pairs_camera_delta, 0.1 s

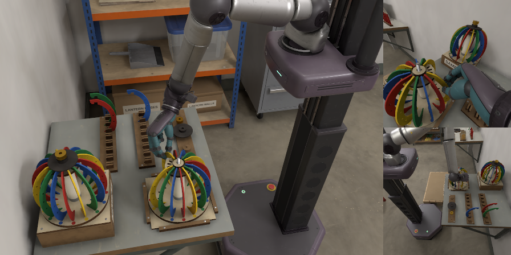R -84 85 1163, 19 95 26, -83 30 -47, 0, tips 15 41 124, 23 56 125, 6 55 125, -10 38 59, -21 40 54. Base. Camera 991, 1 -74 -67

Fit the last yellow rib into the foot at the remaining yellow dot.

position x=+0 y=-1 z=-1 rotation rx=+0.0 ry=+0.0 rz=+0.1 thumb thumb_x=+0 thumb_y=-1 thumb_z=+0 index index_x=+0 index_y=+1 index_z=+0 middle middle_x=+0 middle_y=+1 middle_z=+0 ring ring_x=+0 ring_y=+0 ring_z=-1 little little_x=+0 little_y=+0 little_z=+1
